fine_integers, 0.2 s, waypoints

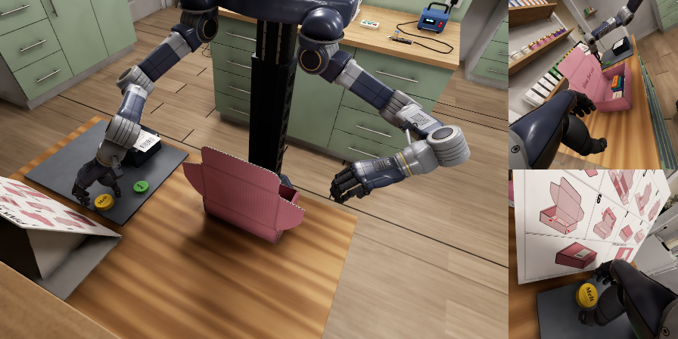R 668 -195 903, 0 0 -100, 69 -72 0, 68, tips 15 5 124, 21 88 126, 4 88 125, -13 89 121, -28 91 109. L 427 433 1022, 13 -23 -96, -46 85 -26, 58, tips 15 -10 125, 21 -83 125, 4 -84 125, -13 -84 121, -28 -86 109. Base. Camera 968 405 1609, -63 -27 -73, -43 90 4
66771,-19495,90333,-29155,-11672,28,6799,1529,529,12443,2071,8818,12575,416,8839,12538,-1262,8917,12148,-2777,9057,10875,42657,43296,102230,-7562,29561,-3989,5790,1543,-1047,12456,2096,-8295,12518,385,-8379,12540,-1286,-8426,12137,-2784,-8580,10879,0,0,0

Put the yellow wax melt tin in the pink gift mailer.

66755,-19463,88375,-29093,-11902,7,6801,1538,462,12420,2163,8829,12571,420,8811,12539,-1260,8857,12187,-2769,9003,10930,42639,43292,102230,-7560,29557,-3983,5758,1545,-1117,12457,2092,-8246,12519,383,-8366,12534,-1287,-8409,12135,-2712,-8607,10952,-9,25,2
